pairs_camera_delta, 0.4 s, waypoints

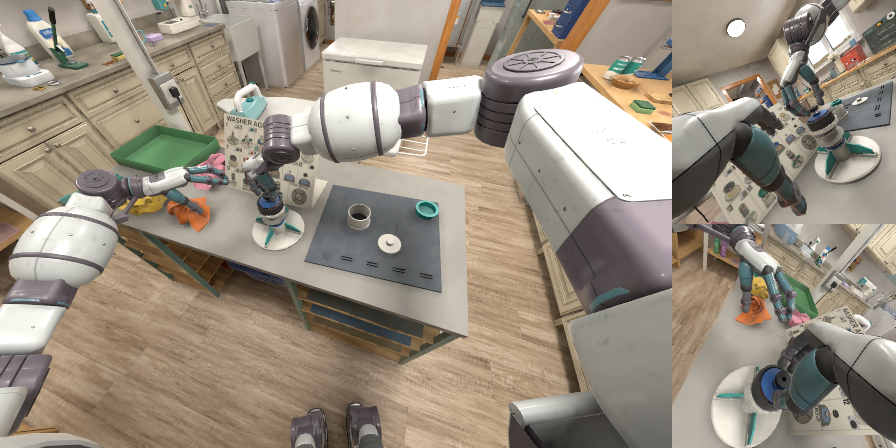R -222 -99 716, 1 60 80, -78 -50 39, 41, tips 21 27 153, 34 89 154, 9 89 154. L -413 -95 739, 52 27 81, -70 67 23, 119, tips 21 14 152, 30 -130 154, 6 -130 154. Base. Head -6 52. Camera 701, 0 -61 -79

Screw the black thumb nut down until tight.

R: position x=+0 y=-1 z=+0 rotation rx=-0.5 ry=-16.4 rz=-20.5 grip=-1 thumb thumb_x=+0 thumb_y=+0 thumb_z=+0 index index_x=+0 index_y=+0 index_z=+0 middle middle_x=+0 middle_y=+0 middle_z=+0 | L: position x=+0 y=+0 z=+0 thumb thumb_x=+0 thumb_y=+0 thumb_z=+0 index index_x=+0 index_y=+0 index_z=+0 middle middle_x=+0 middle_y=+0 middle_z=+0 | base forward=+0 left=+0 turn_left=+0.0
